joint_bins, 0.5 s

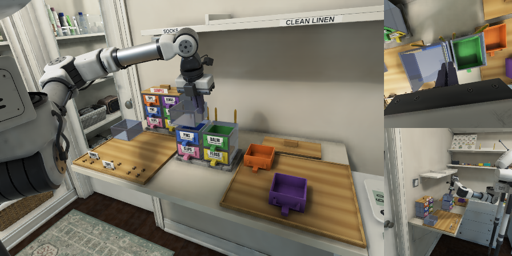R joints -45 102 76 111 87 93 112, 727 -97 196, 26 0 -97, 0 -100 0, 3. Torso joints 655. Base. Camera 89 -408 456, 80 43 -42, 45 -89 -8

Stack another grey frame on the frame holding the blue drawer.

131 129 129 126 128 129 126 0 128 128 128 128
